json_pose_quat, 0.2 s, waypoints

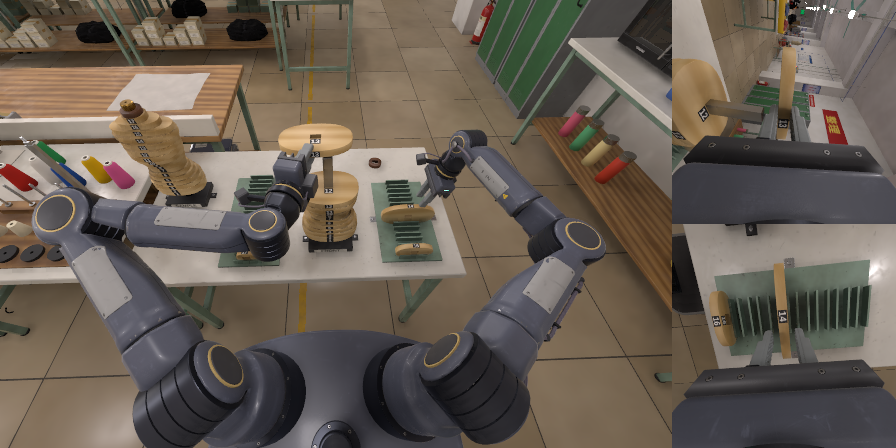R 577 -298 133, 0 26 -97, 100 0 0, 31. L 489 42 403, 96 -27 -8, 9 2 100, 17. Base. Camera 45 -3 789, 56 -2 -83, -3 -100 0
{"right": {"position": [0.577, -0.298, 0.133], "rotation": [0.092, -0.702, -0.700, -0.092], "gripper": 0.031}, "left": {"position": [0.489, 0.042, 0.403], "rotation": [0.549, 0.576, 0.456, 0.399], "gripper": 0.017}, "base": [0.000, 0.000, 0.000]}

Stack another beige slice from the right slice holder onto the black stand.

{"right": {"position": [0.577, -0.297, 0.133]}, "left": {"position": [0.471, 0.013, 0.399], "rotation": [0.563, 0.560, 0.430, 0.430], "gripper": 0.000}, "base": [-0.001, 0.000, 0.000]}
